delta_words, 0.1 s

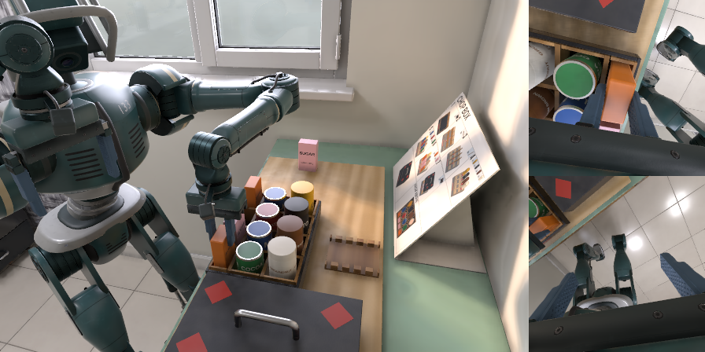R -299 296 465, 0 100 0, -60 0 -80, 110. L -118 522 592, 0 100 -1, -96 0 27, 29. Base. Camera 638, -3 53 85, 100 5 0

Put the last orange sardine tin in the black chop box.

R right 0 L down 7 close 11 B500500500
